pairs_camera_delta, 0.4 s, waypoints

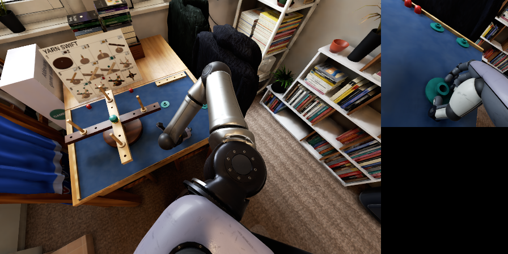R -43 38 739, -18 19 97, 88 -41 24, 19, tips 13 17 90, 14 61 91, 5 37 62, -9 34 56. Base. Head -52 59. Camera 668, 0 -51 -86

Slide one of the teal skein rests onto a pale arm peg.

position x=+0 y=+0 z=+1 rotation rx=+0.0 ry=+0.0 rz=+0.0 grip=-7 thumb thumb_x=+1 thumb_y=+5 thumb_z=+0 index index_x=+0 index_y=-5 index_z=+0 middle middle_x=+0 middle_y=+0 middle_z=-1 ring ring_x=+0 ring_y=+0 ring_z=+0 | base forward=+0 left=+0 turn_left=+0.0 | head pan=+0.0 tilt=-0.1
